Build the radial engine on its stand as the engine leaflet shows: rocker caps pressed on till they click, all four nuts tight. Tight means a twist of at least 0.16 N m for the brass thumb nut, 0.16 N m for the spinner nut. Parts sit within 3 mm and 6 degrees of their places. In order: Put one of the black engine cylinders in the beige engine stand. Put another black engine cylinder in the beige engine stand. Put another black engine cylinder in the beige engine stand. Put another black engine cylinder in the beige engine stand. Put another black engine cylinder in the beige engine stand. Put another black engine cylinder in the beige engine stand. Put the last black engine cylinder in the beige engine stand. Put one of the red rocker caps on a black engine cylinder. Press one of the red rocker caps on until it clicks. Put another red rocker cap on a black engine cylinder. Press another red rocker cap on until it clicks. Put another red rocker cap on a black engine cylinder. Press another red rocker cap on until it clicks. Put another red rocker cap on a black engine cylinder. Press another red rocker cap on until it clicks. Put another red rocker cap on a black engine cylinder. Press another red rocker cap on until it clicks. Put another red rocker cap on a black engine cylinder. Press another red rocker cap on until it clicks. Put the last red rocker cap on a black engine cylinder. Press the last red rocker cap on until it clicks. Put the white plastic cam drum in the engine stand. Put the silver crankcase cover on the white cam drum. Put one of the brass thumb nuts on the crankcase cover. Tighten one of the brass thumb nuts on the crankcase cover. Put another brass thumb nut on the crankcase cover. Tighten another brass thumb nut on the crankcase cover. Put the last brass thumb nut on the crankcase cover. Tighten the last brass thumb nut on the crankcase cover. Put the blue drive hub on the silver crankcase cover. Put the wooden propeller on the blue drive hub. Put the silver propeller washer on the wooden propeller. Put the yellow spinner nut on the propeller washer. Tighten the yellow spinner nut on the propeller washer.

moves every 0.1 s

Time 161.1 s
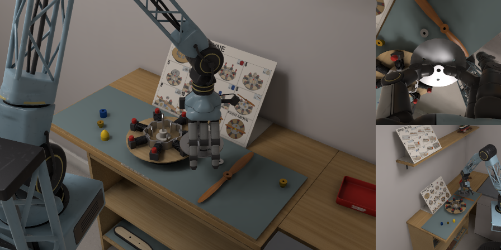C536 R510705509501600500504500400019t500478657i530594676m500521660r470596676e437552477

R461477541500508501500e471492494
R461477542500508500500
R461478543500507500500
R462485541500507501500
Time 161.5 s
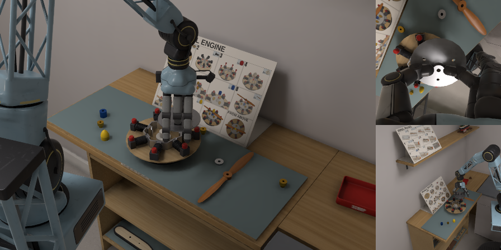C536 R493696526501600500493500400019t500478657i530594676m500521660r470596676e425549474

R465495539501507501500
R475507528501505501500
R487515514
R497514504500501501500
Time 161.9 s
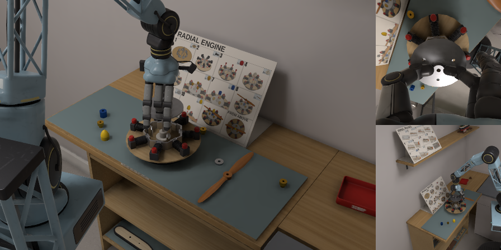C536 R482697538500600500485500401019t500478657i530594676m500521660r470596676e421550479

R500507500
R500501499501500500500
R500499499
hold
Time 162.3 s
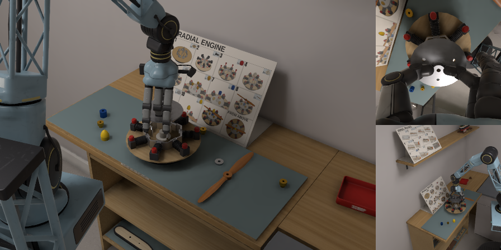C536 R482699538500600500485500401019t500478657i530594676m500521660r470596676e421551480

R501501500
R500503500499500501500
R500504500
R500504500
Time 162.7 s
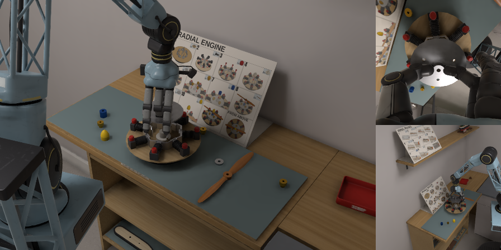C536 R482700538499600499485499401019t500478657i530594676m500521660r470596676e421552482

R500504500
R500506500
R500512500
R499518499
